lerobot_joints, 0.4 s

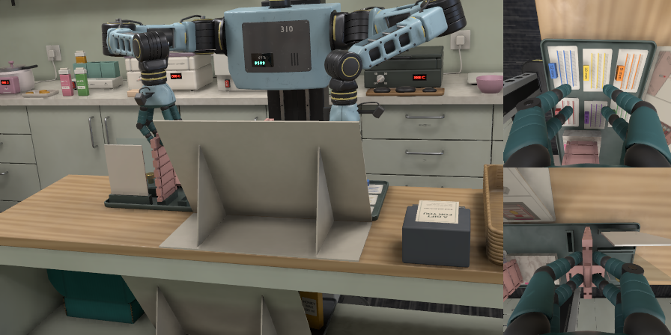R joints 97 41 -94 89 -84 90 -42, 522 -186 169, 0 0 -100, 0 -100 0, 10, tips 19 -12 132, 19 14 131, -19 14 132, -19 -12 131. L joints 113 58 -123 113 -84 73 52, 436 247 101, 0 0 -100, 100 1 0, 43, tips 19 29 131, 19 -30 131, -19 -29 131, -19 30 131. Torso joints 730. Base. Camera 1896 513 555, -90 -31 -30, -30 95 -7
{"right_j1.pos": 97.3, "right_j2.pos": 40.9, "right_j3.pos": -94.3, "right_j4.pos": 89.1, "right_j5.pos": -84.5, "right_j6.pos": 90.2, "right_j7.pos": -42.0, "right_grip.pos": 9, "right_thumb_x.pos": 18.6, "right_thumb_y.pos": -12.1, "right_thumb_z.pos": 131.8, "right_index_x.pos": 18.6, "right_index_y.pos": 13.8, "right_index_z.pos": 131.4, "right_middle_x.pos": -18.6, "right_middle_y.pos": 13.6, "right_middle_z.pos": 131.7, "right_ring_x.pos": -18.6, "right_ring_y.pos": -12.4, "right_ring_z.pos": 131.2, "left_j1.pos": 112.7, "left_j2.pos": 58.1, "left_j3.pos": -122.7, "left_j4.pos": 113.5, "left_j5.pos": -84.2, "left_j6.pos": 73.5, "left_j7.pos": 51.7, "left_grip.pos": 38, "left_thumb_x.pos": 18.6, "left_thumb_y.pos": 29.3, "left_thumb_z.pos": 131.2, "left_index_x.pos": 18.6, "left_index_y.pos": -29.6, "left_index_z.pos": 131.4, "left_middle_x.pos": -18.6, "left_middle_y.pos": -29.3, "left_middle_z.pos": 131.1, "left_ring_x.pos": -18.6, "left_ring_y.pos": 29.5, "left_ring_z.pos": 131.1, "t1.pos": 729.8, "forward.pos": 0.0, "left.pos": 0.0, "turn_left.pos": 0.0}

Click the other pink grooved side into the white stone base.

{"right_j1.pos": 97.3, "right_j2.pos": 41.0, "right_j3.pos": -94.3, "right_j4.pos": 89.1, "right_j5.pos": -84.5, "right_j6.pos": 90.2, "right_j7.pos": -41.9, "right_grip.pos": 0, "right_thumb_x.pos": 18.6, "right_thumb_y.pos": 15.9, "right_thumb_z.pos": 114.8, "right_index_x.pos": 18.6, "right_index_y.pos": -25.5, "right_index_z.pos": 104.0, "right_middle_x.pos": -18.6, "right_middle_y.pos": -25.0, "right_middle_z.pos": 104.3, "right_ring_x.pos": -18.6, "right_ring_y.pos": 24.7, "right_ring_z.pos": 104.6, "left_j1.pos": 112.7, "left_j2.pos": 58.2, "left_j3.pos": -122.7, "left_j4.pos": 113.5, "left_j5.pos": -84.2, "left_j6.pos": 73.5, "left_j7.pos": 51.8, "left_grip.pos": 39, "left_thumb_x.pos": 18.6, "left_thumb_y.pos": 29.1, "left_thumb_z.pos": 131.1, "left_index_x.pos": 18.6, "left_index_y.pos": -29.7, "left_index_z.pos": 131.3, "left_middle_x.pos": -18.6, "left_middle_y.pos": -29.3, "left_middle_z.pos": 131.1, "left_ring_x.pos": -18.6, "left_ring_y.pos": 29.6, "left_ring_z.pos": 131.1, "t1.pos": 729.7, "forward.pos": -0.2, "left.pos": 0.0, "turn_left.pos": 0.0}
